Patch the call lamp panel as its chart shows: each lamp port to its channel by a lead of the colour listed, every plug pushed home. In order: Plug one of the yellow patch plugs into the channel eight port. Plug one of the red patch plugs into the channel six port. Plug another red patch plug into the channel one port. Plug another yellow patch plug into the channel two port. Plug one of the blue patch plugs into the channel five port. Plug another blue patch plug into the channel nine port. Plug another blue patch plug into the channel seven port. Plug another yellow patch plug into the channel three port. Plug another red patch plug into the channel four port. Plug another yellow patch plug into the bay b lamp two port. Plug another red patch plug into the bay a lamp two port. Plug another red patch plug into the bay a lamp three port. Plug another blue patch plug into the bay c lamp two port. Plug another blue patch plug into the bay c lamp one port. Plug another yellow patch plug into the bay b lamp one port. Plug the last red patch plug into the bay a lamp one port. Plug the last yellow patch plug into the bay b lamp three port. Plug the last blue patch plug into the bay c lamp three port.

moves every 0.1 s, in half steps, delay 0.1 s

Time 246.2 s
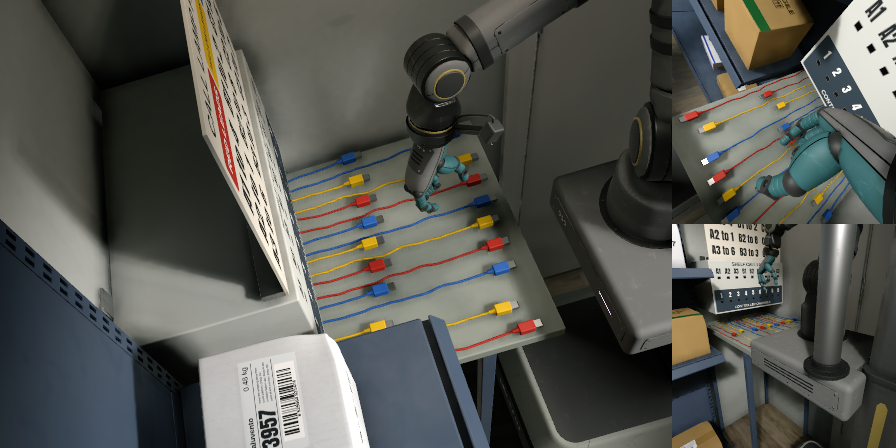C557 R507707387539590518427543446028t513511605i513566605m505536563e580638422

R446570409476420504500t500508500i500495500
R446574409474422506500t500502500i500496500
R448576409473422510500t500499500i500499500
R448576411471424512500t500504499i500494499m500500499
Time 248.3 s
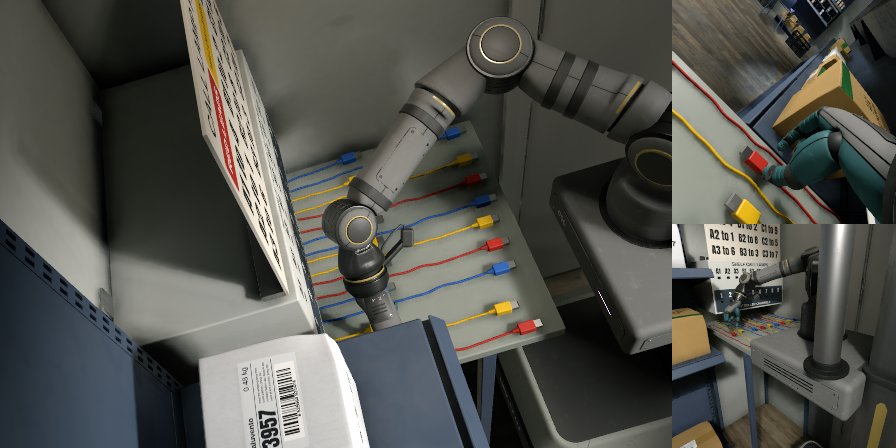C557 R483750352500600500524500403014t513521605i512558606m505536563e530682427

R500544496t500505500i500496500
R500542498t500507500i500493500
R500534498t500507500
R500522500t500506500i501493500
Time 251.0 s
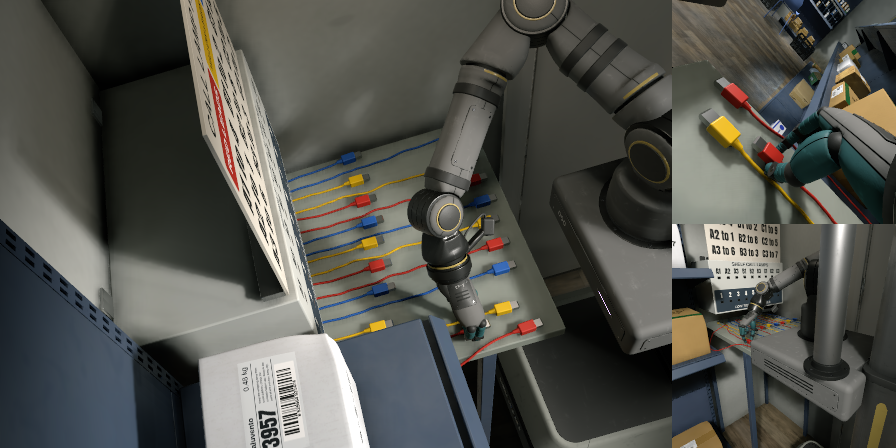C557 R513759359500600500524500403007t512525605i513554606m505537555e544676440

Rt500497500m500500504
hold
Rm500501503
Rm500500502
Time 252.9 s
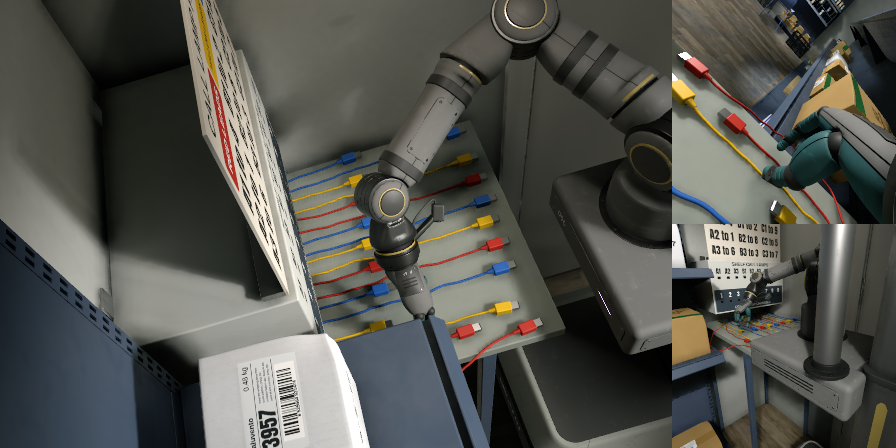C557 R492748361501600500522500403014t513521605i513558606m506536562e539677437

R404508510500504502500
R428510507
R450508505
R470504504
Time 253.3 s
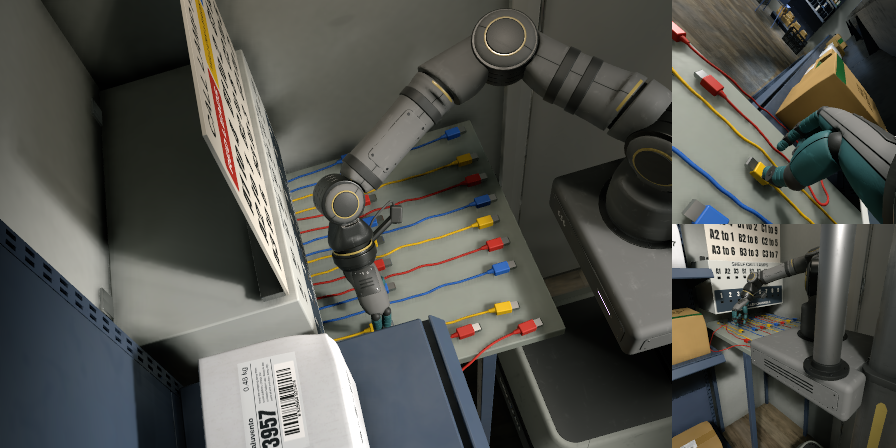C557 R478749363501600500521500402014t513521605i513558606m506536562e532682431

hold
hold
R498500500
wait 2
R500510498500502500500
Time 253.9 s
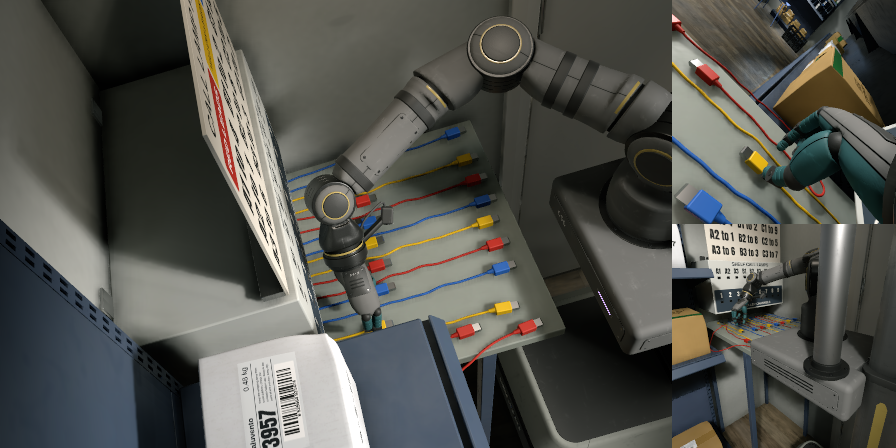C557 R475750363500600500521500402014t513521605i513558606m506536562e531684429

R498522496
R498536496e494522498
R498544496500502500500t500503500i500495500e492530499
R498544498t500506500i500493500
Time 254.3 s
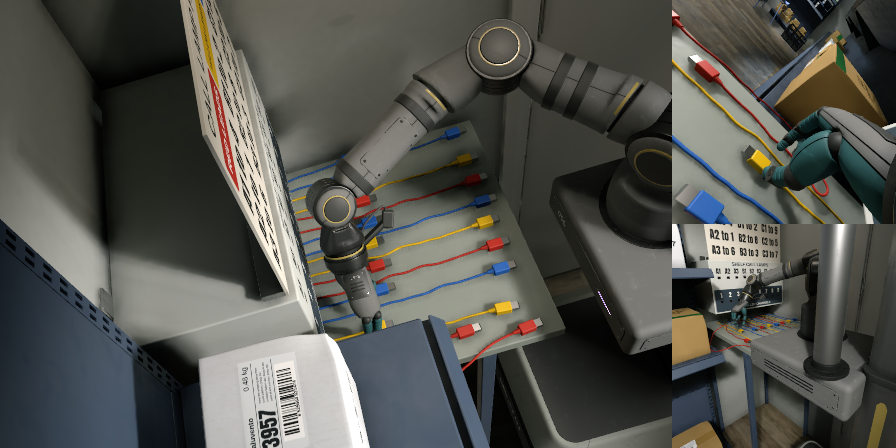C557 R475753363500600500520500402014t513521605i513558606m506536562e530685428

R500536498i500493500
R500522500t500505500i501493500
Ri501493500
R500504500t500505499i501493498
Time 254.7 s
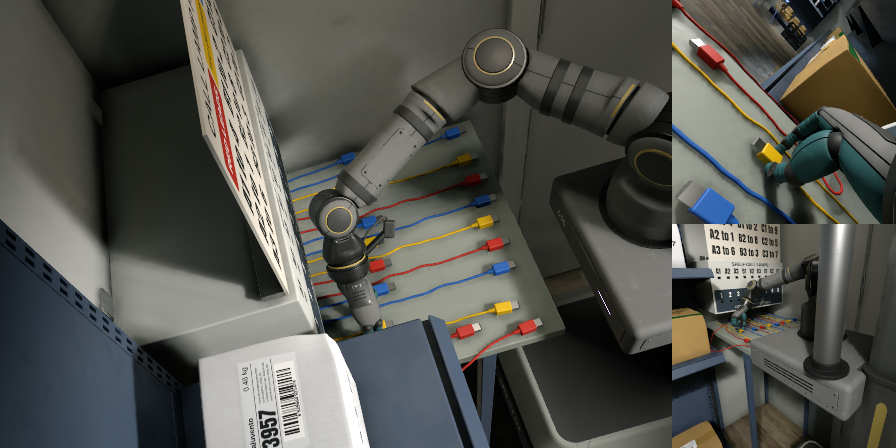C557 R475759362500600500519500402006t513525605i513552606m506536562e529689428

Rt501510497i502489496m500500498
Rt501515495i502486494m500500497
Ri502486494
Rm500500497
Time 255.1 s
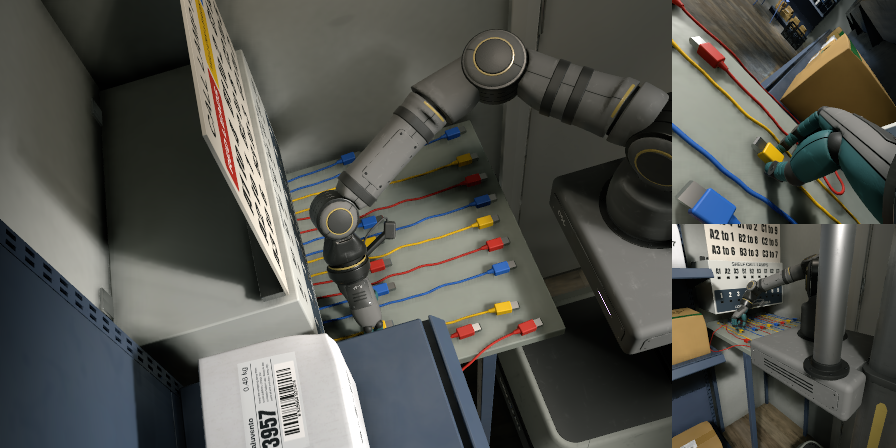C557 R475759362500600500519500402004t513527605i513550606m506536560e529689428

Rt502513496
Rm500500497
R508496503
R520492507
R549488513m500500497
R575484519500498500500
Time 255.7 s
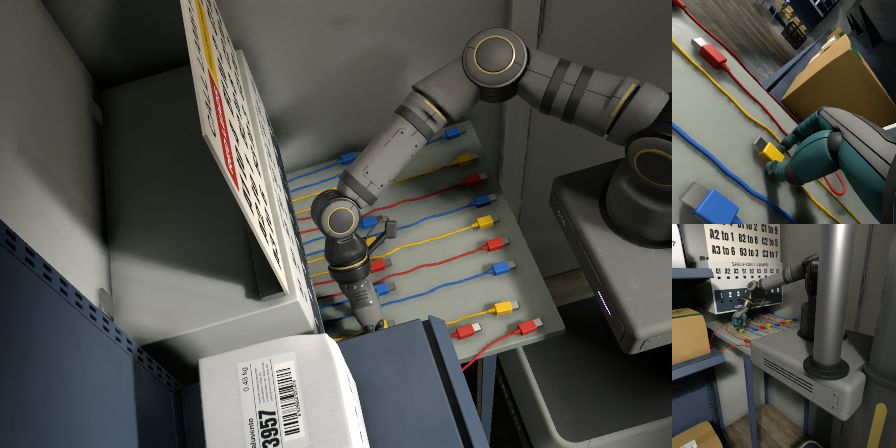C557 R476759363500600500519500402004t513527605i513550606m506537556e530688429

R602488525
R620492530500496500500
R626498532500496498500m500501499
R624502530500496498500t501510497i502490497e574470555
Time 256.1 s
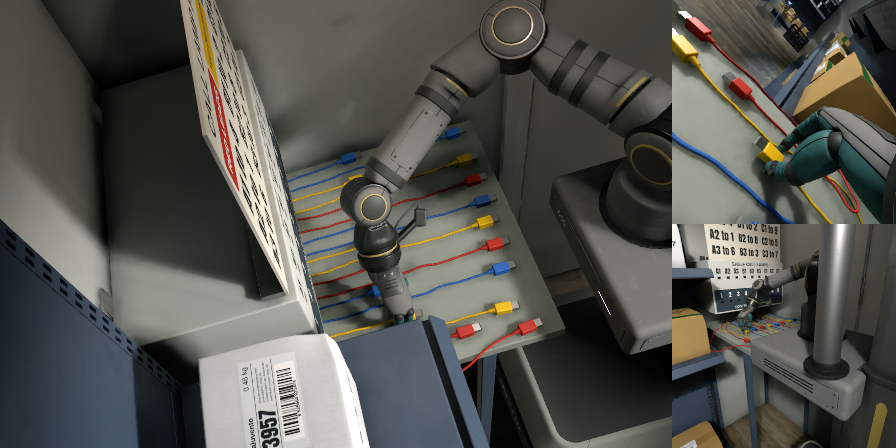C557 R489757366499600500520500402004t513527605i513550606m506537554e538682437

R604508525t500503499i500496499m499500500
R579512519t500499500i500501500m500499501
R551512513t500499500i500501500
R528510506t500499500i500502500
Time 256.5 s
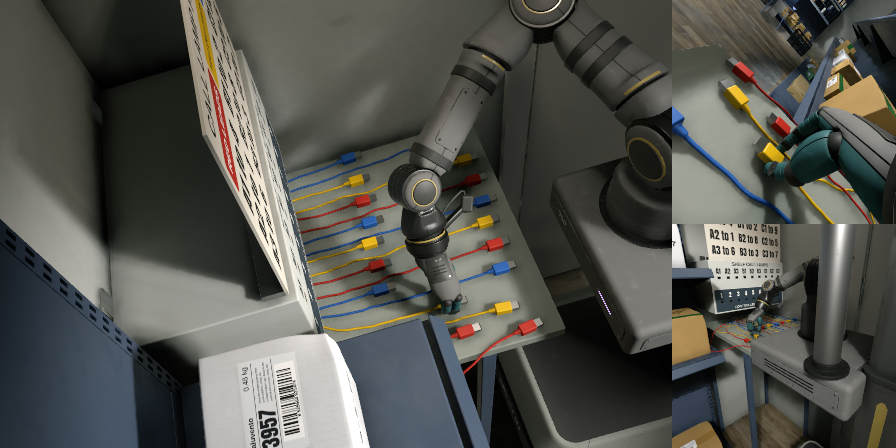C557 R507758370499600500521500402006t513525605i513551606m505537554e548678445

R514506503t500498500i499502500
Rt500494500i499506500m500500501
Rt500495500m500500502
Rt500498500m500500506
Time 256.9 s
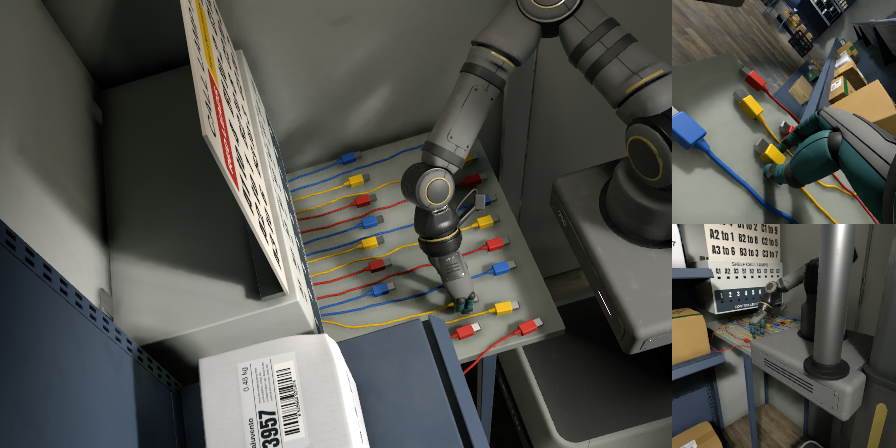C557 R510759371500600500522500402010t513523605i513554606m506536554e550677446

hold
Rm500500503
Rm499500502
Rm499500502
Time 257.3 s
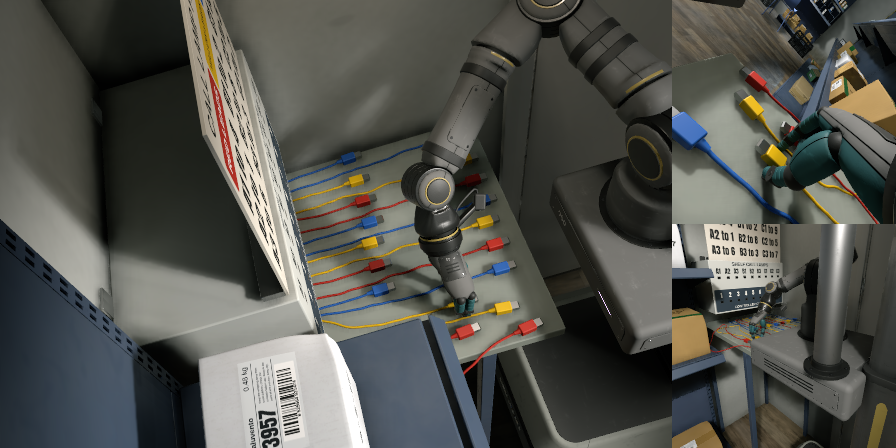C557 R510759371500600500522500402014t513521605i512558606m505536561e550677446

hold
Rm500500502
hold
Rm500501501
R500498500
R500492500
R498484500
R496474500504506496500
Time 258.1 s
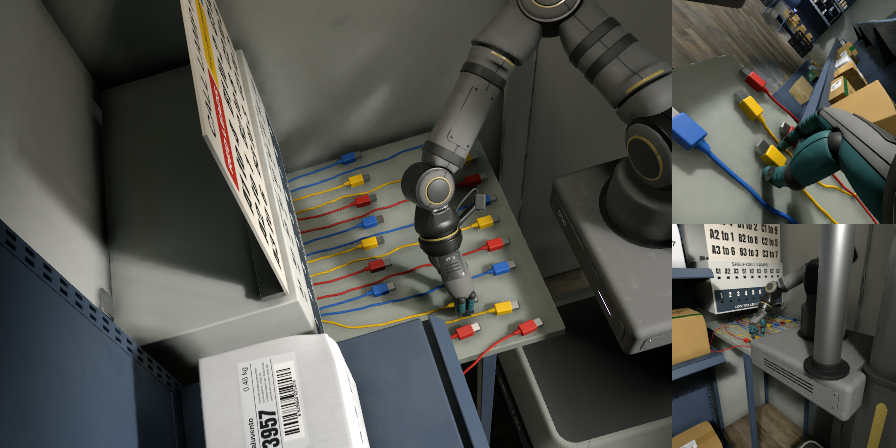C557 R510759371500600500522500402014t513521605i512558606m505537562e550677446

R492466501509514491500
R484464501519528485500
R478468499525540478500
R472474502530552474500
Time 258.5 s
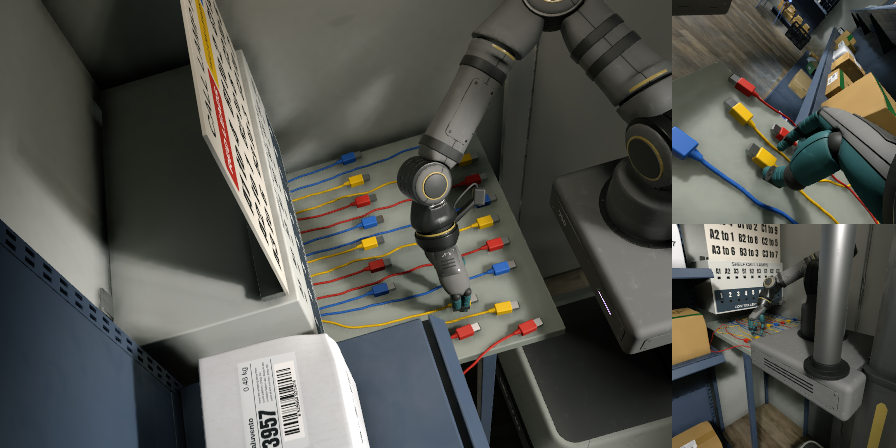C557 R509754371505600506513505401014t513521605i512558606m505537562e550673444

R468478502534560474500
R466482502536564474500
R464484502536568476500
R464484504537570480500
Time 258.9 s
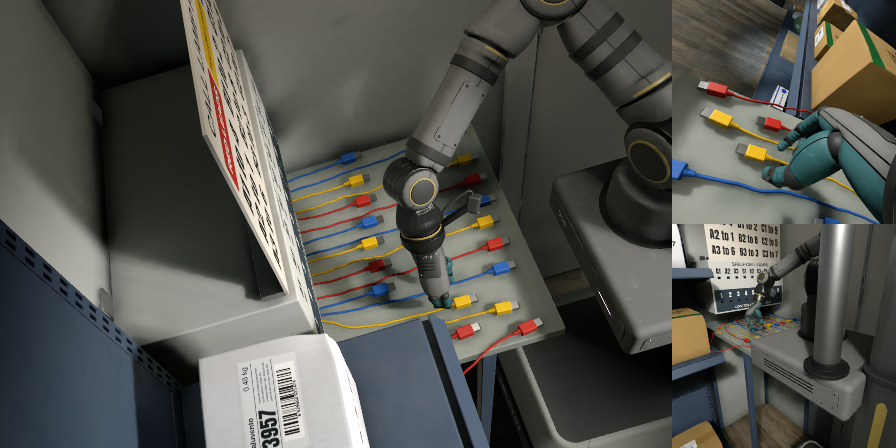C557 R505750372524595519484523404014t513521605i512558606m505537562e547663435

R466484504537570482500
R466484506535572486500
R466482506535572488500e492464436
R466482508534574492500
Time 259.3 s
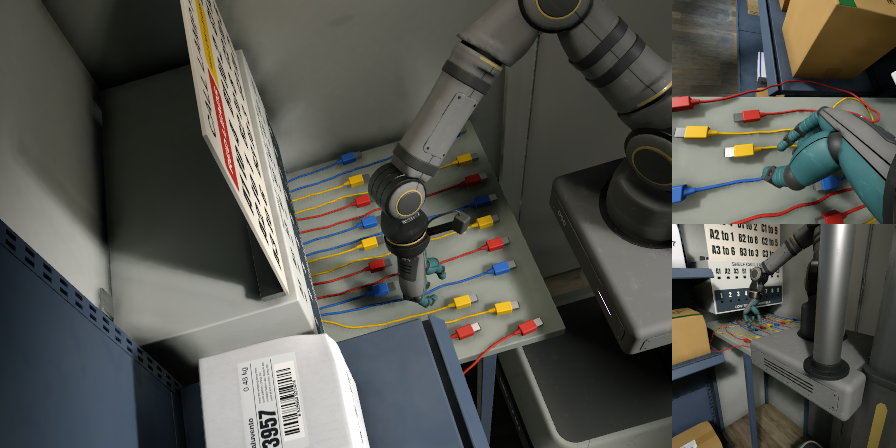C557 R501748373542587524454544423014t513521605i512558606m505537562e544655424

R468484508534574494500
R469484510532574496500
R471484510532574500500
R469486510530574504500
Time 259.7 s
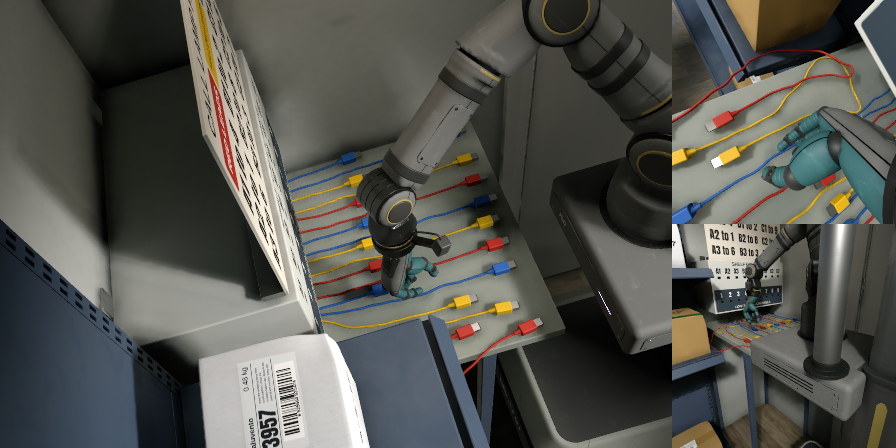C557 R496745374555581520431557455014t513521605i512558606m505537562e543650415

R471490510530576506500
R471496510529576508500
R471500510529576512500
R471504510529574516500e493498458
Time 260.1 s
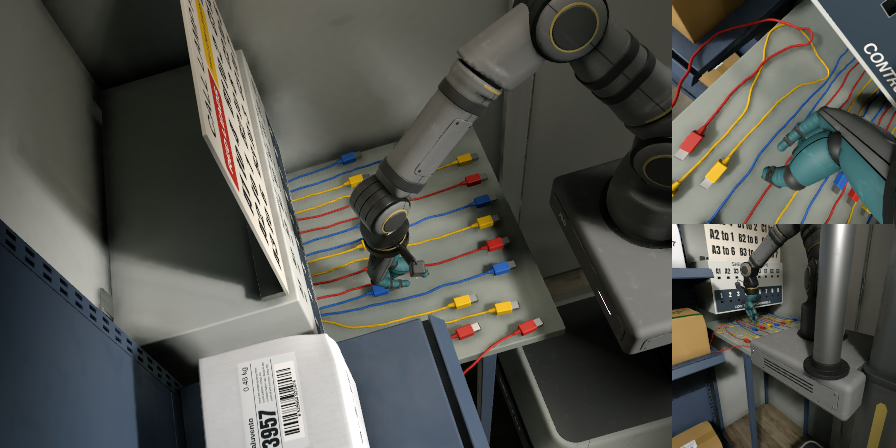C557 R492744375559580509419559496014t513521605i512558606m505537562e543648406

R473508512529574518500
R473508512528574522500
R473510512526574524500
R473508510526572526500
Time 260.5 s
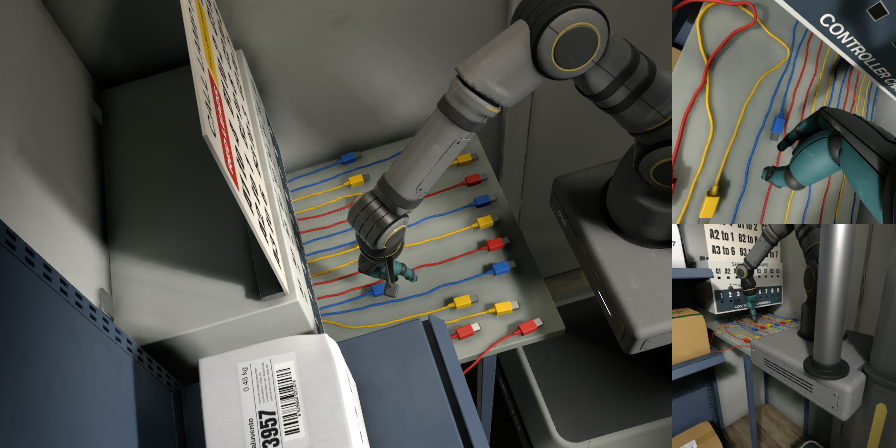C557 R487745377552585499421549537014t513521605i512558606m505537562e542647400

R475510510524572531500
R474510508524570532500
R476508508524570536500
R476508508523568539500
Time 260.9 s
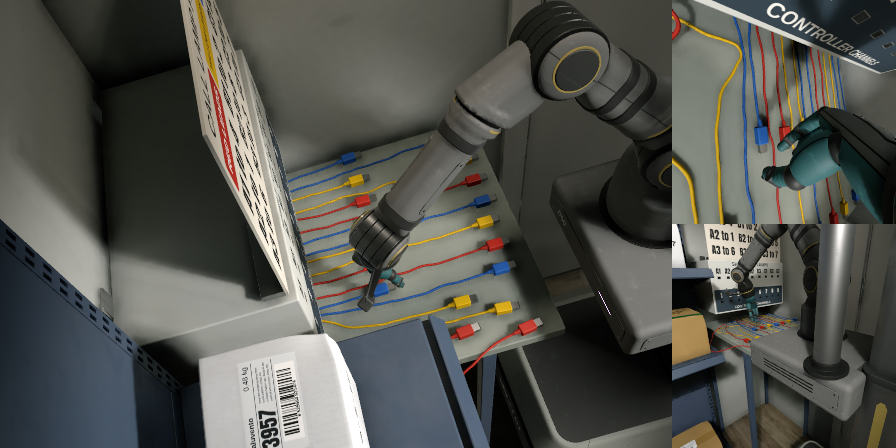C557 R483747378537593493436531571014t513521605i512558606m505537562e541648393

R476510508523566541500
R478510507521562541500e488516465
R480508505519554541500
R484506505514542533500
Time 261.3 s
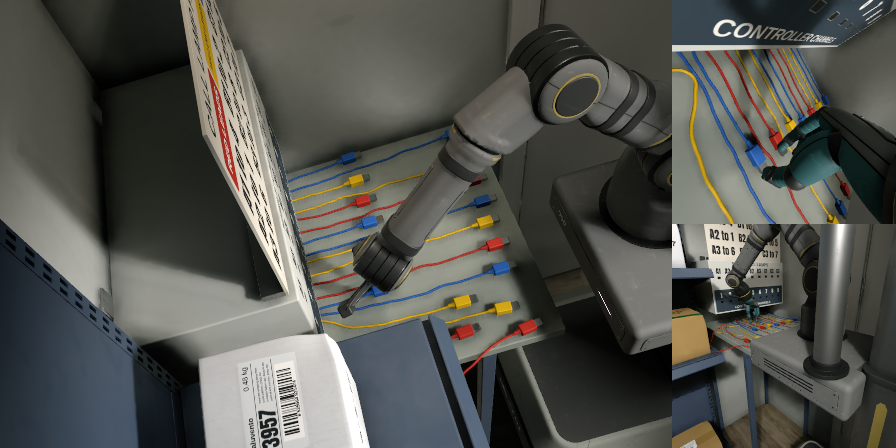C557 R478749379515599495461510592014t513521605i512558606m505537562e539650386

R490504503510530525500
R494504502507518516500
hold
hold
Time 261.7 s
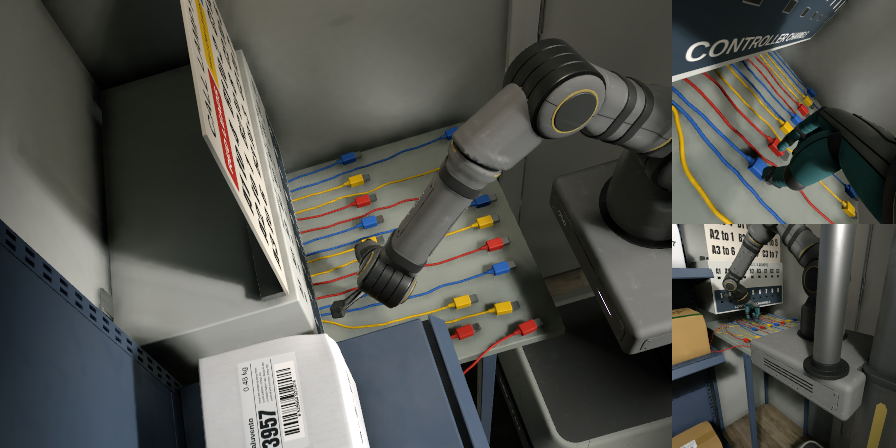C557 R476750380501600500476500597014t513521605i512558606m505537562e538652383

hold
hold
R502508500498502500500
R504520500
R506534500
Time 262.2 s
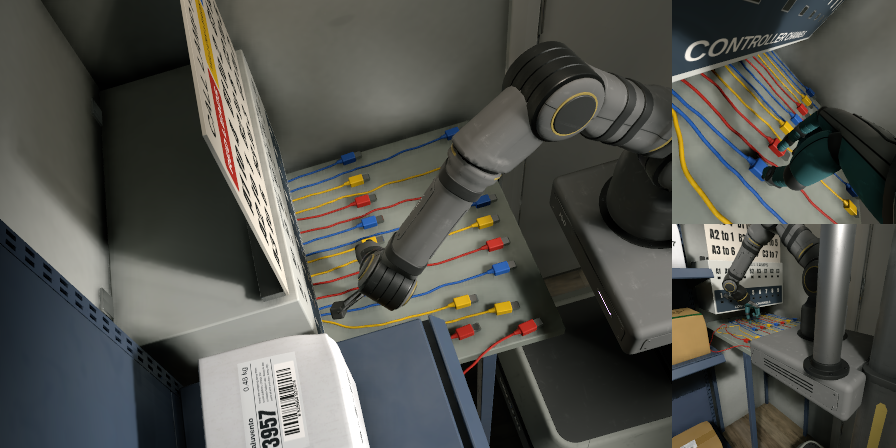C557 R476750380500600500477500597014t513521605i512558606m505537562e538652382

R506542500500502500500t500504500i501494500
R504542500t500506500i501492500
R502534500t500506500i501492500
Rt500506499i501492499
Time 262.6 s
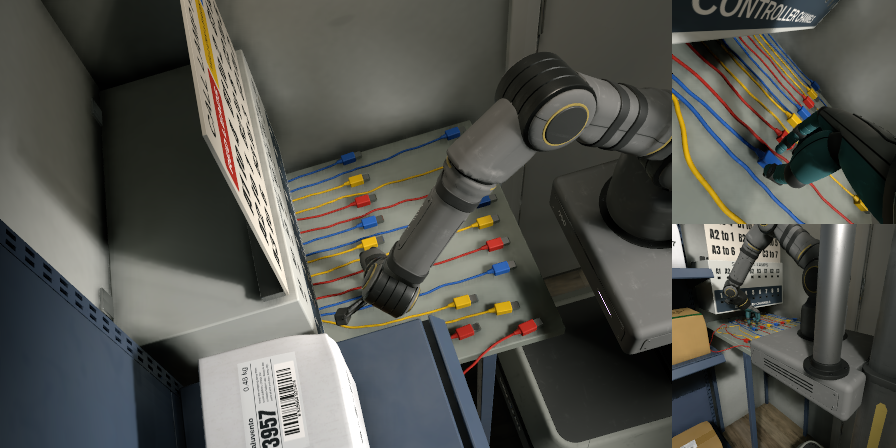C557 R477757379500600500478500598008t513525605i513553606m505537562e536655381

R500510502t500502500i500496499
Rt501506498i501492497m500500499
Rt501511497i502488496m500500497
Rt502515495i503485494
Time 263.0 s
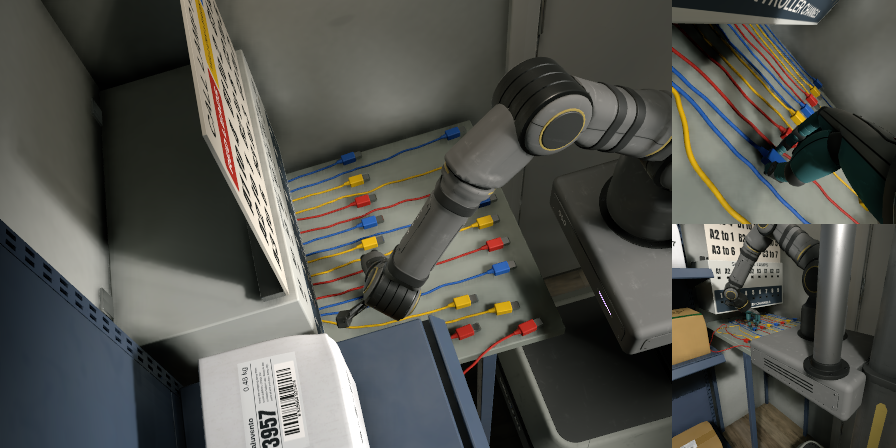C557 R477758379500600500478500598005t513526605i513550606m505537561e535656381

Rm500500497
R500502500t501514495i502486495m500500497
hold
Rm500500497
R508498503
R518494505
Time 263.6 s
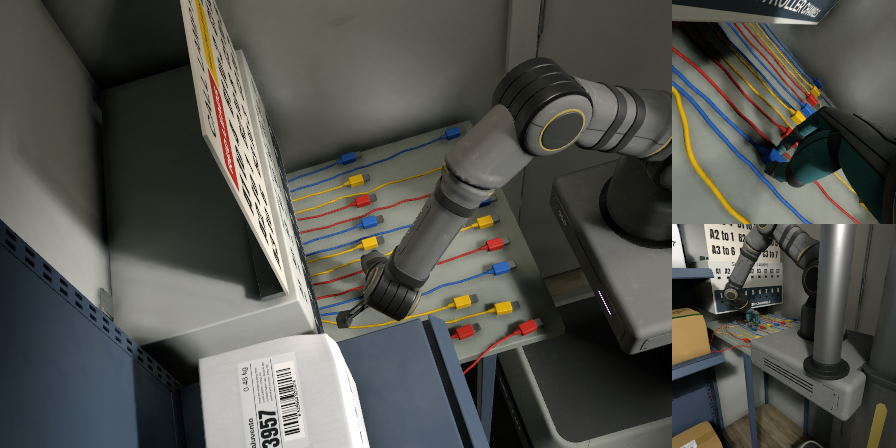C557 R477758379500600500478500598004t513527604i514550606m505537557e535656380

R543488511m500500498
R567486518
R594488524500498498500
R608494529m500501498
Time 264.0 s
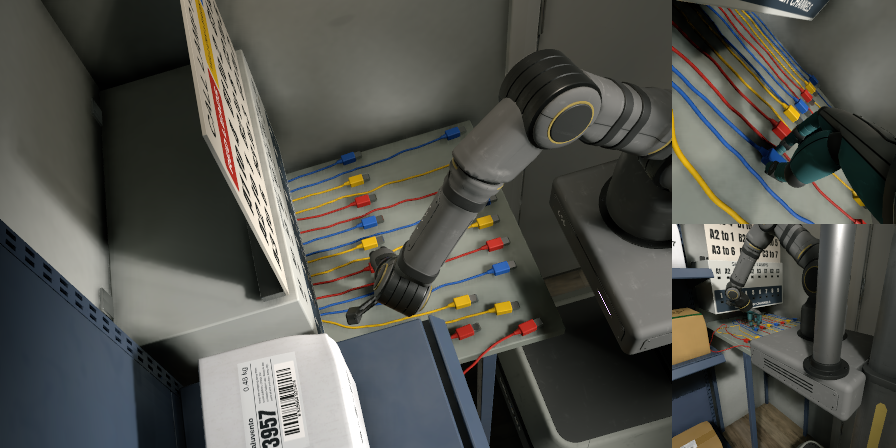C557 R482757381500600500478500598004t513527604i514550606m505537555e538653381

R612500529
R604504527t501510497i501489496m500500499e545464511
R582510521t500503499i500496499m500499501
R559512516t500499500i500501500
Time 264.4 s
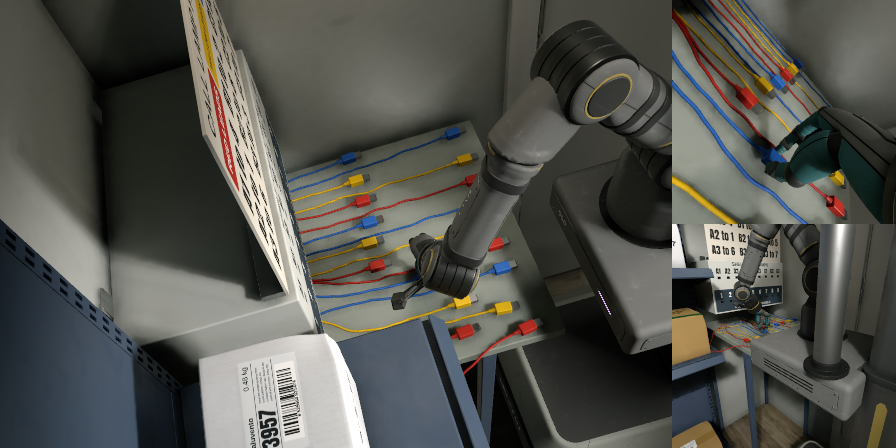C557 R499757385500600500477500597005t513527604i513550606m505538553e546645382

R533510510t500499500
R518508505t500499500i500502500
R506504502500500500500t500498500i500502500
R502502502t500494500i500507500m500500501
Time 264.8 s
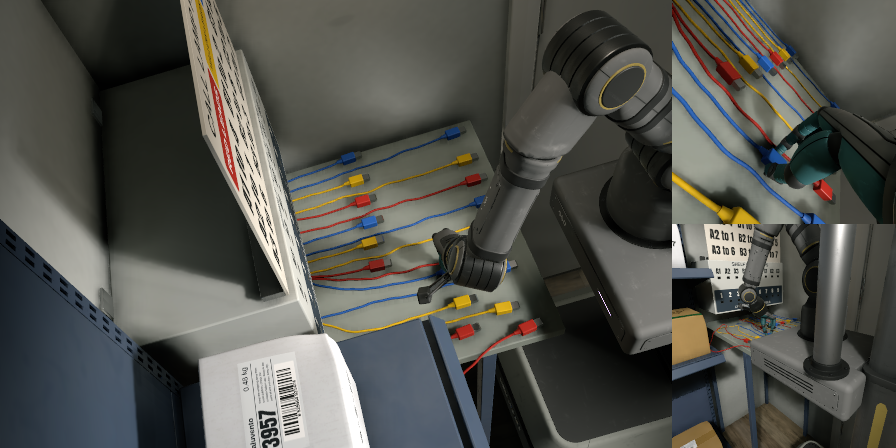C557 R507758386500600500477500597007t513524604i513552606m505537554e548644383

Rm500501503
Rt500498500m500500503
hold
Ri499500499m500498504
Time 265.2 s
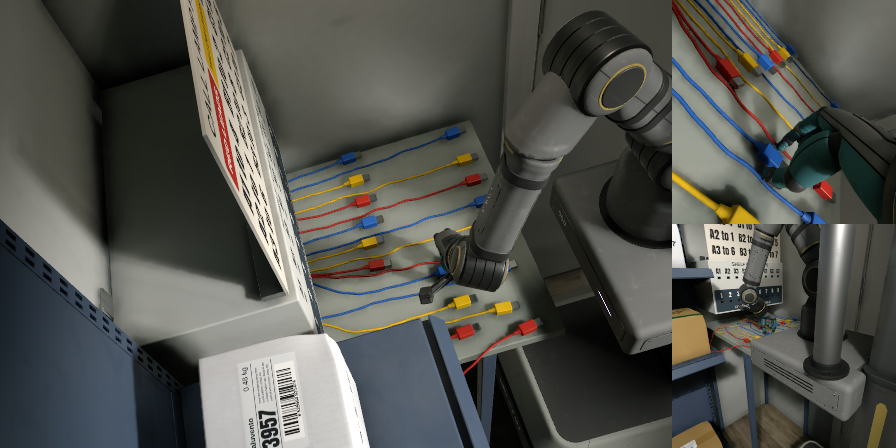C557 R507759386500600500477500597016t512520604i513558606m505538556e548644382

hold
Rm500499503
Rm500500502
hold
Rm500501501
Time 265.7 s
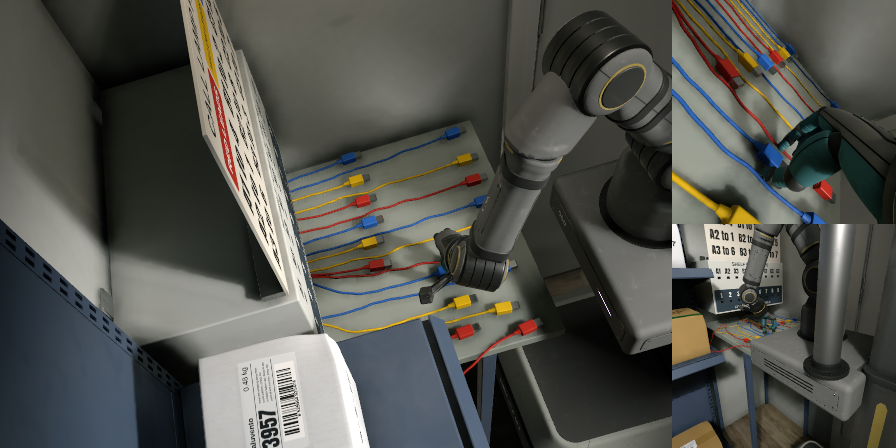C557 R507759387500600500477500597014t513520604i512558605m505536561e548644382

Rm500501501
hold
R498492500
R496484500
R486470503
R470460506500504500500
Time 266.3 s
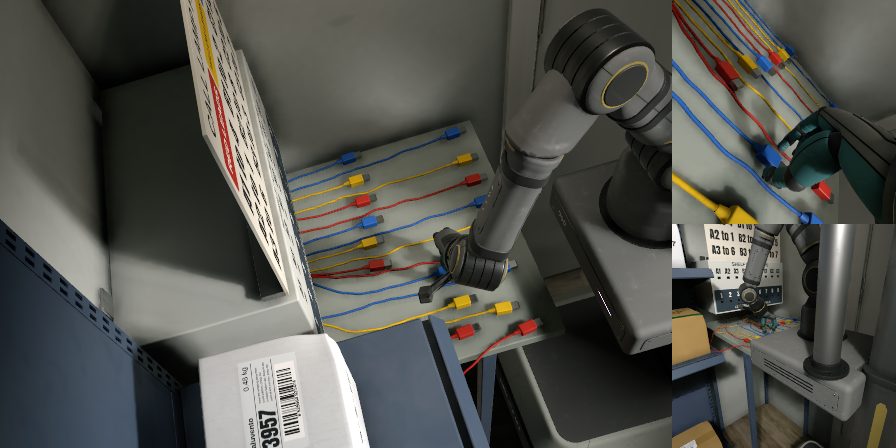C557 R507757386500600500477500597014t513520604i512558605m505536562e549643383

R445454510500508500500
R421456513500510500500
R401464516500512500500
R389476519500514500500
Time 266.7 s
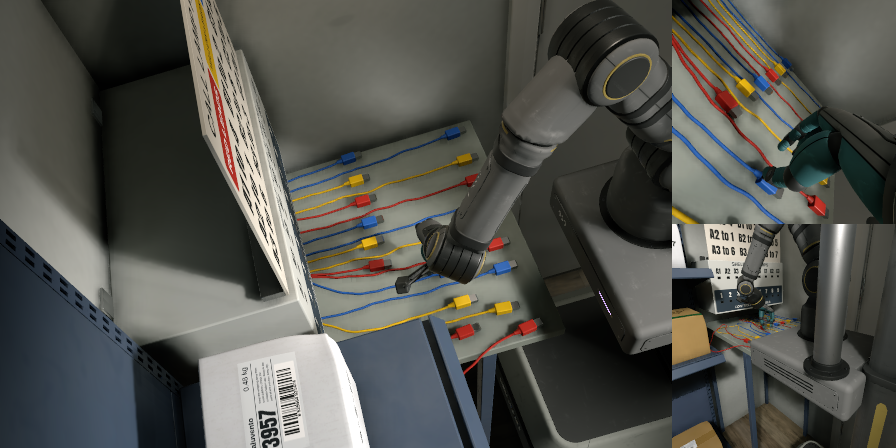C557 R498751388500600500481500598014t513520604i512558605m505536562e550642385

R389490517500514500500
R399502517500514500500
R421506513
R443506512500508502500
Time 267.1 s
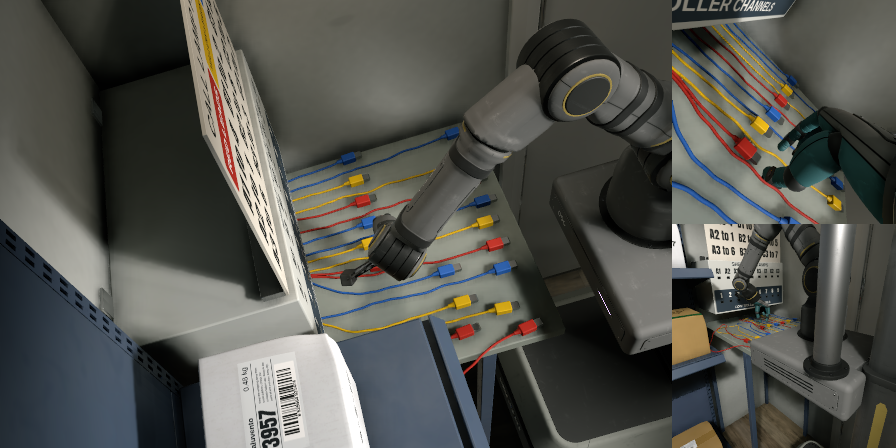C557 R482749390501600500488500599014t513520604i512558605m505536562e542648385

R466504506500504502500
hold
hold
hold
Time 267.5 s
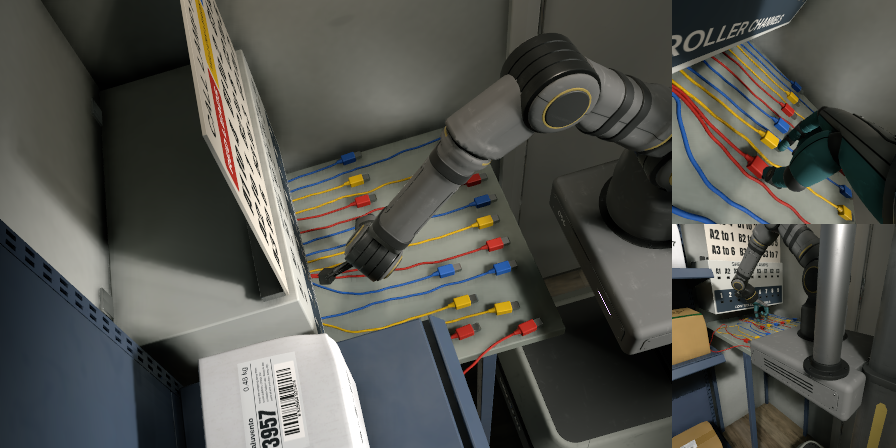C557 R476750391500600500491500600014t513520604i512558605m505536562e538652385

hold
R500510500
R502520500500502500500
R502536500e482518501
R502542500500504500500t500502500i500498500
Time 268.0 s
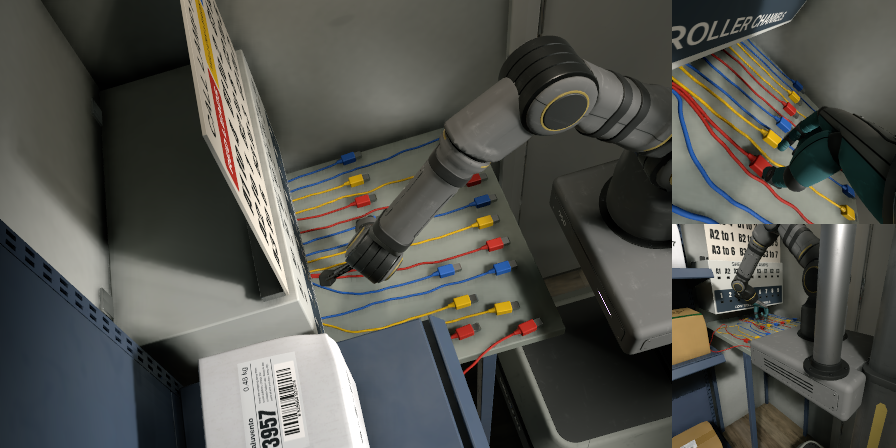C557 R476752391500600500491500600014t513520604i512558605m505536562e537653385

R502542500t500505500i500496500
R502534500
R500522500t500504500i500496500
Rt500504500i500496500
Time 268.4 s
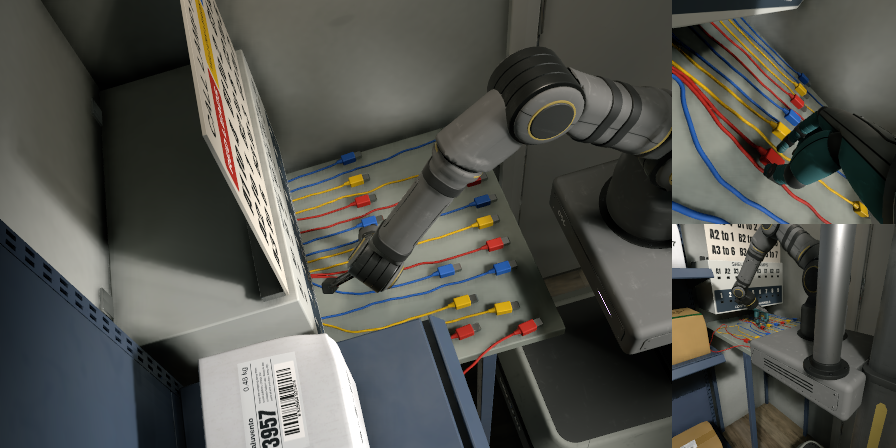C557 R476758391500600500493500600008t513525604i513555605m505536562e534656385

Rt500504500i501496500
Rt500504500i501496500
R500500502t500503499
Rt501509497i501491497m500500498
Rt501515495i502485495m500500497
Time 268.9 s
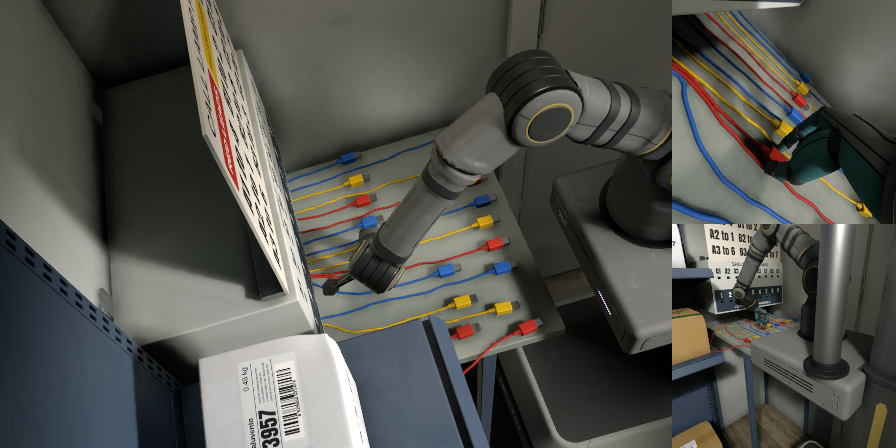C557 R476759391500600500493500600005t513527605i513553606m505536562e533657384

hold
Rm500500497
R508494503
R522490507500498500500m500500497
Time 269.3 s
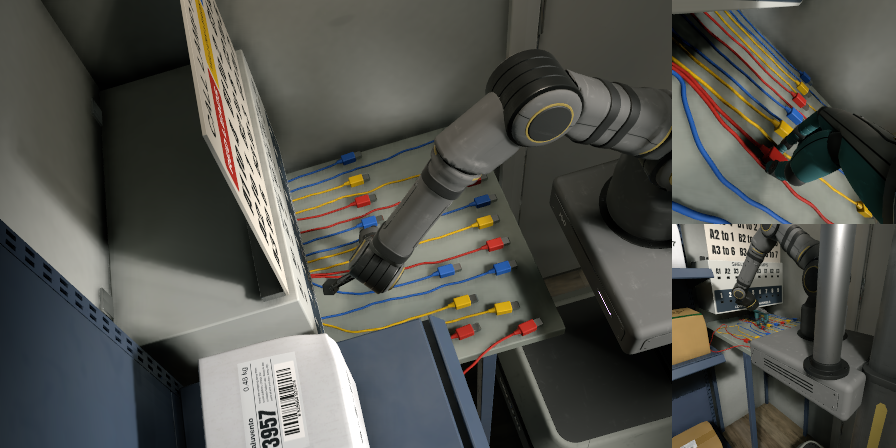C557 R476759391500600500493500600003t513528604i513551605m505537558e533657384

R551486513500496500500
R577486519500492500500
R602490525500488500500m500500498
R612496529500486500500
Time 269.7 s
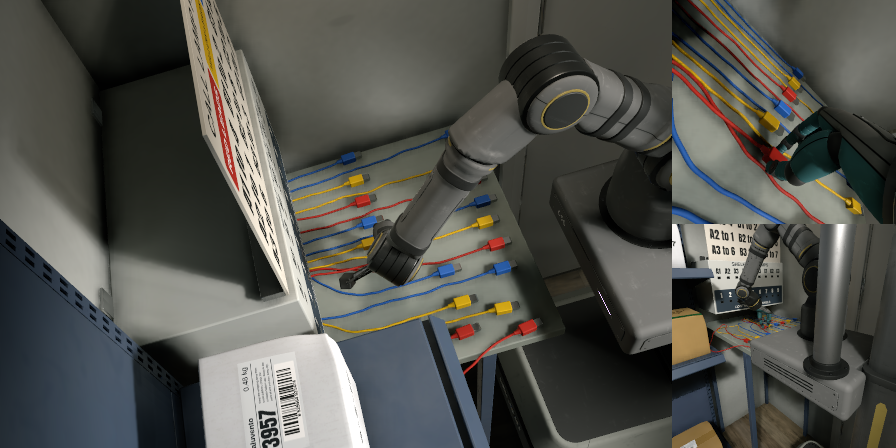C557 R484757393500600500490500599003t513528604i513551605m506537556e537652385

R604504527500488498500t501509497i501491497m499500500
R584510521500492498500t500500499i500500499m500500502
R555512514t500494500i500506500m500500506
R531510508t500493500i500507500
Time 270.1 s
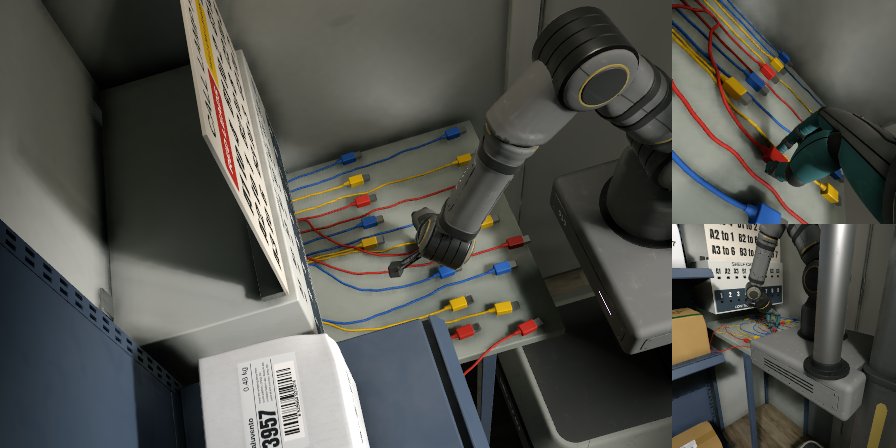C557 R500758397500600500484500599005t513527604i513552605m505537556e546645385

R514506505t500493500i500506500m500500504
Rt500497500i500503500
Rm500500502
Ri499499500
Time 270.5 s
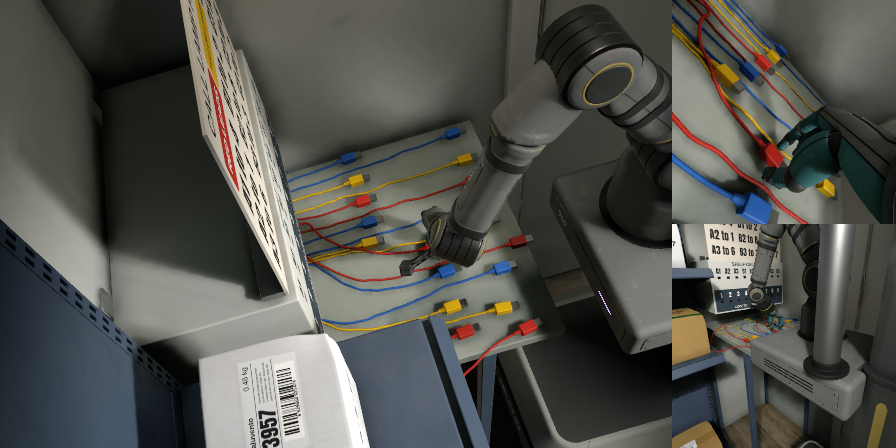C557 R503759398500600500484500599015t512520604i513559605m505536562e547644385

hold
Ri500499500
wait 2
R498494500
R496486500
R486474503
R472464506
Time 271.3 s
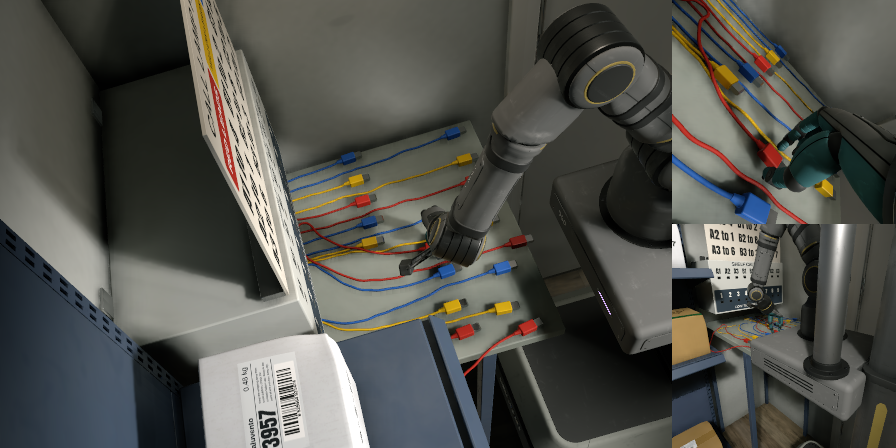C557 R502757397500600500484500599014t512520604i513558605m505537562e547644385

R449458509
R427456513e493504518
R405466516
R393476521
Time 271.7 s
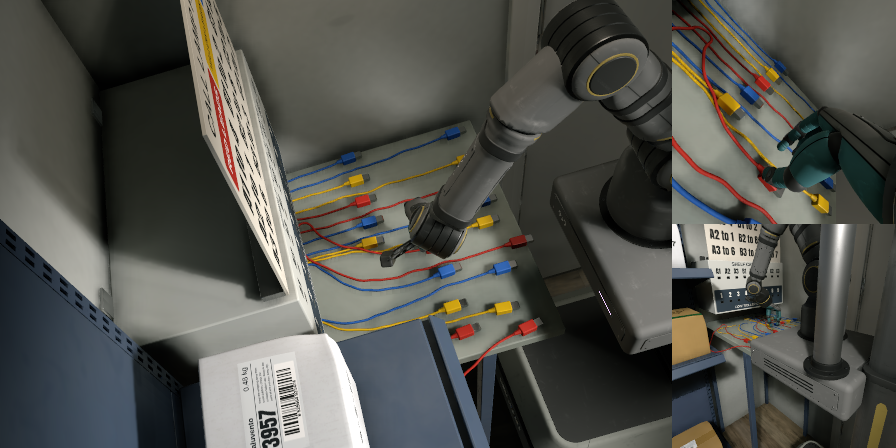C557 R495751399500600500484500599014t512520604i513558605m505537562e548643387

R395488519
R405498518
R425502515
R447504509
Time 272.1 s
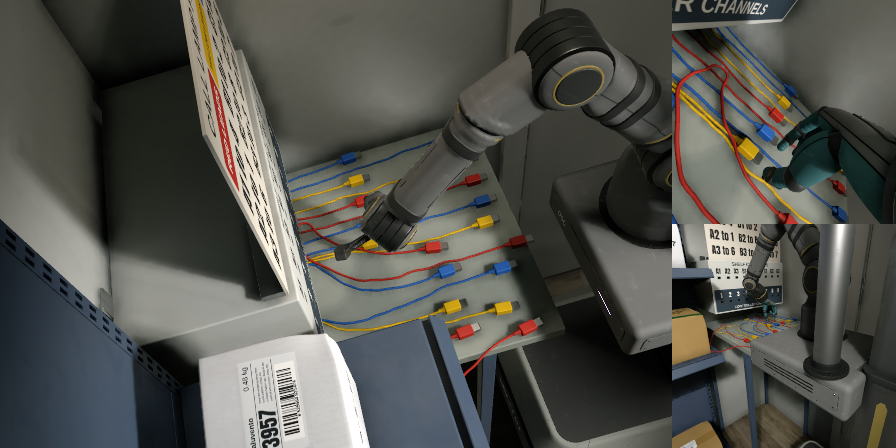C557 R479749402501600500484500599014t512520604i513558605m505537562e542648389

R468502506
hold
hold
hold
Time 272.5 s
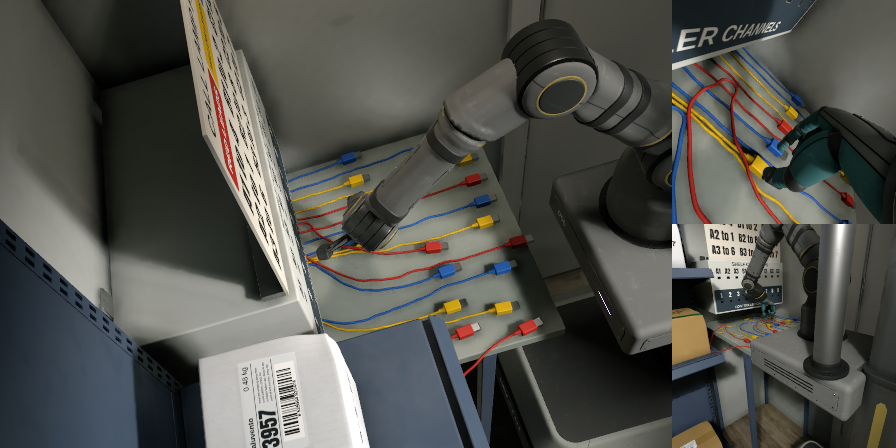C557 R473750403500600500484500599014t512520604i513558605m505537562e538651389

hold
R502510500
R502522500
R502536500
R502544500t500502500i500498500
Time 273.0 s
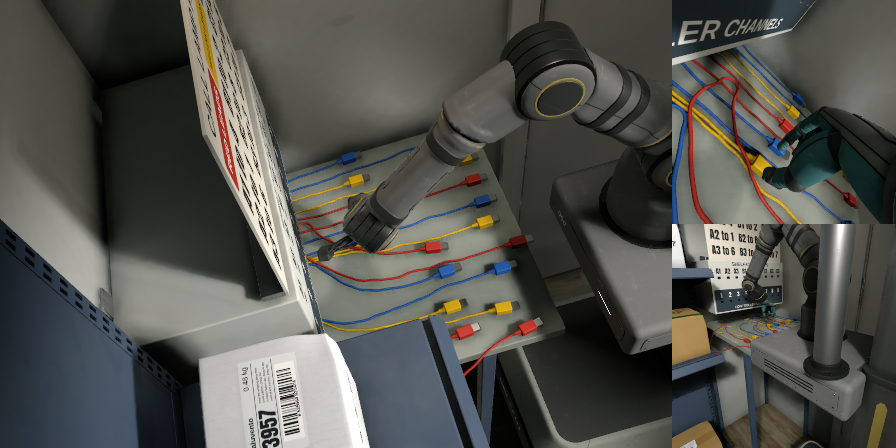C557 R474752403500600500484500599014t512520604i513558605m505537562e538652389

R502542500t500504500i500496500
R500534500t500504500i500496500
R500522500t500504500i500495500
Rt500504500i500495500
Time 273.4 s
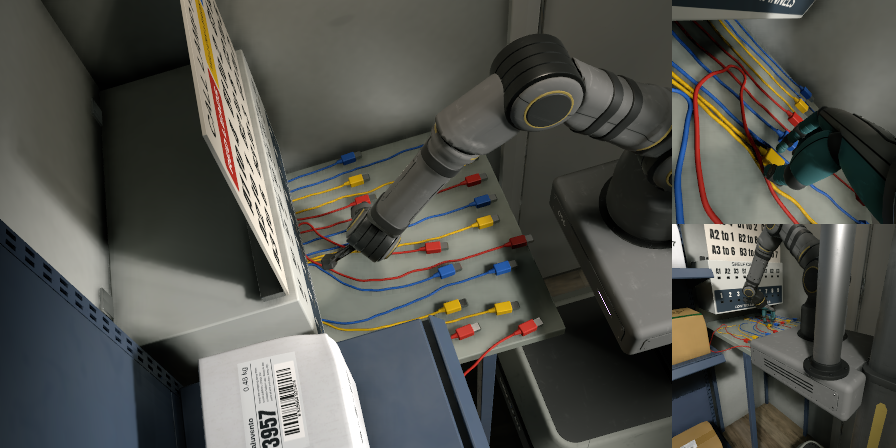C557 R474758403500600500484500599009t513524604i513554605m505537563e535655388

Ri500495500
Rt500505500i500495500
Ri500500499
Rt500503499i500497499
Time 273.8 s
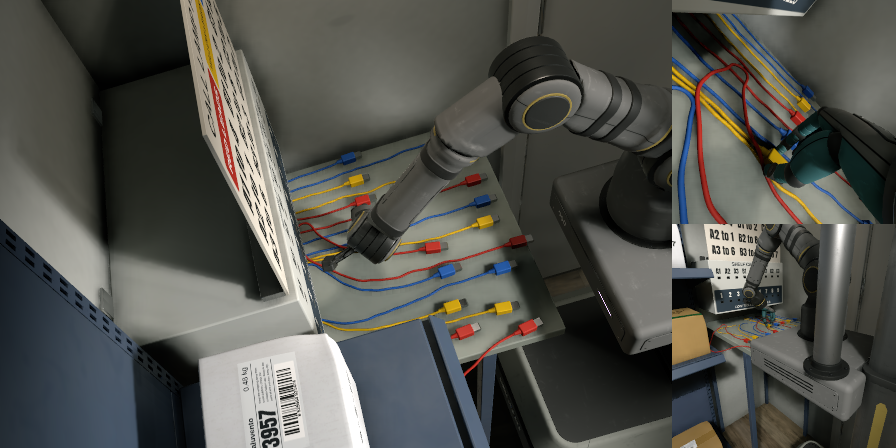C557 R474758402500600500483500599007t513524605i513551606m505537563e534655388

Rt500508498i501491498m500500499
Rt501513496i502486496m500500497
Rt502516495i503484494
Rm500500497
